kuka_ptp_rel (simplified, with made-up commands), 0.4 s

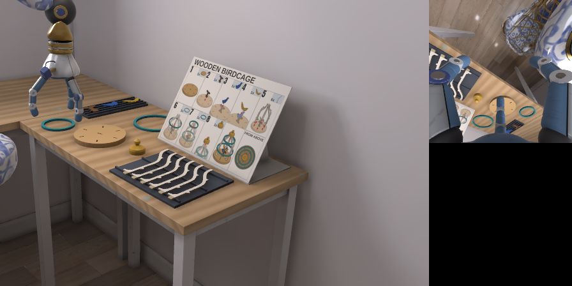R joints -9 -8 -37 128 -9 61 -126, 297 -159 1014, -7 -4 -100, -24 97 -2, 112, tips 0 -66 147, 55 32 147, -55 32 147. Torso joints 505. Base. Camera -220 -1385 1478, 60 70 -38, 78 -63 6

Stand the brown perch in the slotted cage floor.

PTP_REL {A1 -8.88, A2 2.50, A3 14.61, A4 4.18, A5 -7.72, A6 -9.76, A7 23.33}
GRIP(81.8)
SET_thumb({thumb_x 0.0, thumb_y 10.3, thumb_z -0.1})
SET_index({index_x -12.1, index_y -7.5, index_z -0.7})
SET_middle({middle_x 12.1, middle_y -7.5, middle_z -0.7})
